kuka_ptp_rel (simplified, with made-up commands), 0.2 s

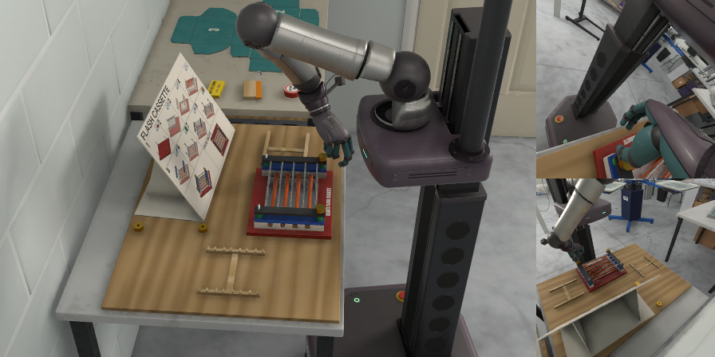R joints 12 71 -45 119 -125 -63 -45, 172 -177 101, 0 0 -100, -57 82 0, 33, tips 11 24 124, 24 72 125, 7 72 125, -10 41 66, -22 39 59. Torso joints 801. Base. Camera 482 1424 1345, -6 -77 -63, -100 9 -1

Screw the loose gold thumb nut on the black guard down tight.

PTP_REL {A1 -0.12, A2 0.25, A3 -0.23, A4 -2.35, A5 -0.64, A6 -1.56, A7 1.82}
GRIP(40.0)
SET_thumb({thumb_x 1.1, thumb_y -0.9, thumb_z 0.0})
